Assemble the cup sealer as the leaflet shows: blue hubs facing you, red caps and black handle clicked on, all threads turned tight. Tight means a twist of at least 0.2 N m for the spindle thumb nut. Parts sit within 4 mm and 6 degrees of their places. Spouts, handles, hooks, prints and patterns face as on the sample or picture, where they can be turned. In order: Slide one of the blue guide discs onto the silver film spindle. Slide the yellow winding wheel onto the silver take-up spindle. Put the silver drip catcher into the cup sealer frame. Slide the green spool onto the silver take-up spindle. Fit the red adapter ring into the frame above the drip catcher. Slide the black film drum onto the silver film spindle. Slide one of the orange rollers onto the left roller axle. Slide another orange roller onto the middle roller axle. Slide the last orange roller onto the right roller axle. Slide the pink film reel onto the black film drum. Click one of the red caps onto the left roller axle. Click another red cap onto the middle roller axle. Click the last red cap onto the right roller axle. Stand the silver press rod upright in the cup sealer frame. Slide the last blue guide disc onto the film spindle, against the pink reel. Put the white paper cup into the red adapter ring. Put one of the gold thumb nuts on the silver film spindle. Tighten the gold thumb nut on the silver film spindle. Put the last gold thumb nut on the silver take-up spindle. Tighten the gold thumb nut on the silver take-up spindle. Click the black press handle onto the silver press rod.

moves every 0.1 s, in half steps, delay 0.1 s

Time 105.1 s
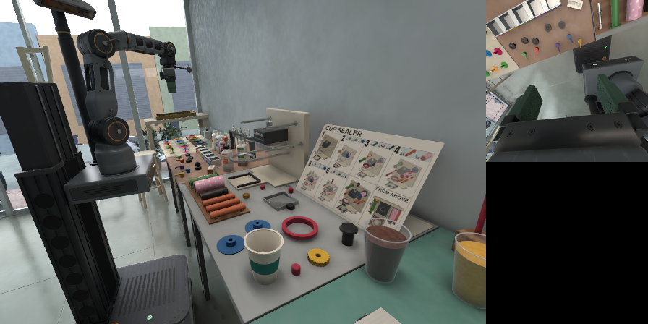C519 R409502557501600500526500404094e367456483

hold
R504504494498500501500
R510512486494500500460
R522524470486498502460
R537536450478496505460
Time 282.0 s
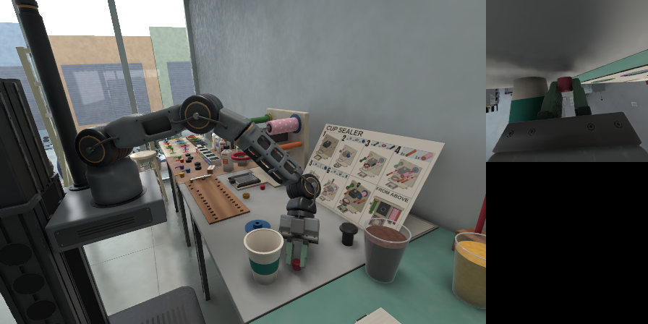C519 R526603362478571433594497466021e471511403

R519494586504502469500
R519504600506504467500
R514506605510504464500
R507506604512504464500
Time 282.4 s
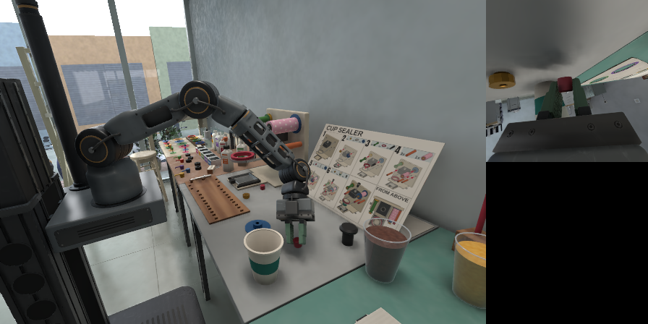C519 R530601381495577436590476464021e469504413

R503506604512504466500
R499502603514504466500
R495494601516502466500
R490486598516502466500
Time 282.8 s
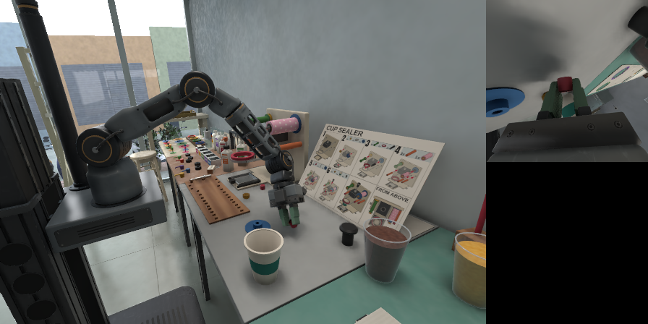C519 R530602404515581444580457459021e465497424

R489478598516502466500
R488470596516500468500
R488462594516500468500
R488456594516500468500
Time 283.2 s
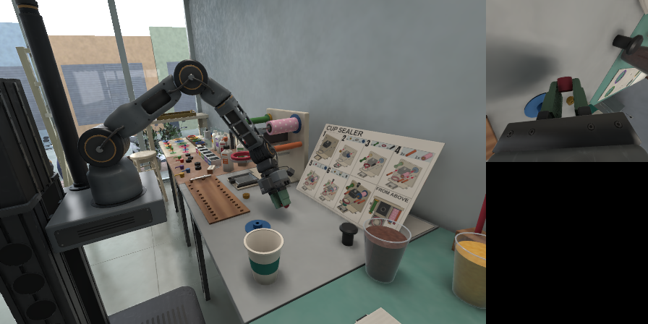C519 R528596426536581454567443453021e457489433

R488452594518500467500
R486450595520500467500
R484452595520498469500
R480454595522498471500
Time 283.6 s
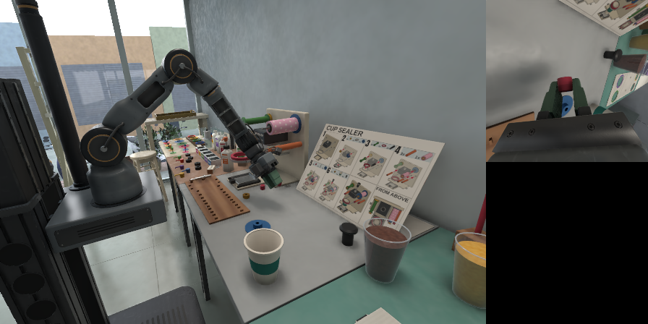C519 R525586447556575465552435444021e448481440

R476460592524498471500
R468466593527498474500
R463470591529498476500
R467476585528496480500
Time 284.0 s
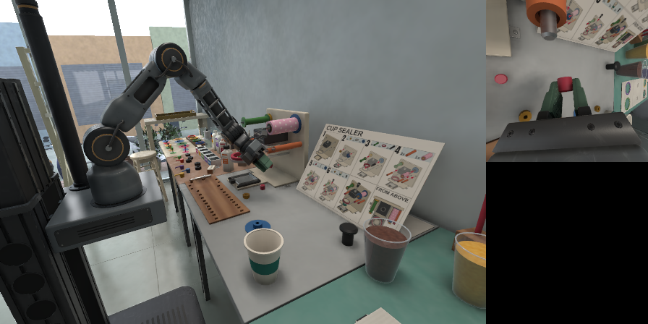C519 R518577468571567480540438433021e439477446

R470484579526494485500
R480490567523496489500
R493492555519498493500
R505496536512498496500
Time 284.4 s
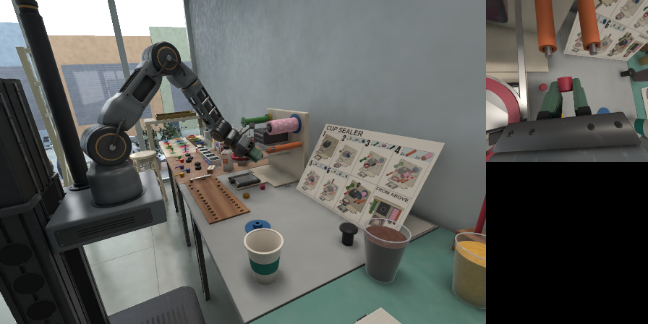C519 R512574485579561495536447423021e435477450

R510498517
R507500505
R504500501
hold
